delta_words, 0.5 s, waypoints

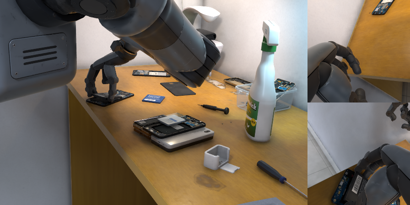R -138 354 1090, -7 99 -12, -80 1 60, 56, tips 17 11 124, 27 83 125, 6 83 125, -14 43 56. L -305 303 1261, 0 100 0, -46 0 -89, 14, tips 17 -25 108, 26 -68 109, 6 -44 75, -13 -41 67. Base. Camera 377, 1 32 95, 100 -4 0

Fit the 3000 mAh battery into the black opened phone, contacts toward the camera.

R right 0 open 5t500498500i500502500m500502500r500500500 L right 0t499501500m500500500r500500499
